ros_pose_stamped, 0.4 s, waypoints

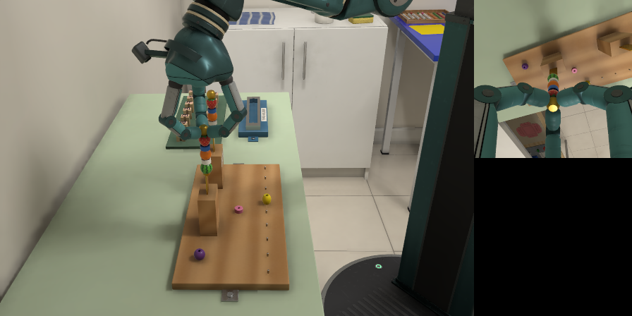R 606 -62 186, 1 0 -100, -100 -5 -1, 11, tips 0 -14 136, 12 7 136, -13 7 136. Base. Camera 927 484 504, -50 -71 -49, -81 58 -3
pose: {position: {x: 0.6064, y: -0.0623, z: 0.1856}, orientation: {x: -0.725, y: 0.689, z: -0.001, w: 0.003}}
gripper: {position: 0.0114}
thumb: {thumb_x: 0.0000, thumb_y: -0.0135, thumb_z: 0.1358}
index: {index_x: 0.0120, index_y: 0.0069, index_z: 0.1359}
middle: {middle_x: -0.0127, middle_y: 0.0073, middle_z: 0.1362}
base: {forward: 0.0000, left: 0.0000, turn_left: 0.000}

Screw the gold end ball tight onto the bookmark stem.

pose: {position: {x: 0.6062, y: -0.0625, z: 0.1858}, orientation: {x: -0.725, y: 0.688, z: 0.000, w: 0.001}}
gripper: {position: 0.0089}
thumb: {thumb_x: 0.0000, thumb_y: -0.0125, thumb_z: 0.1358}
index: {index_x: 0.0110, index_y: 0.0069, index_z: 0.1359}
middle: {middle_x: -0.0117, middle_y: 0.0073, middle_z: 0.1362}
base: {forward: -0.0004, left: 0.0000, turn_left: 0.000}
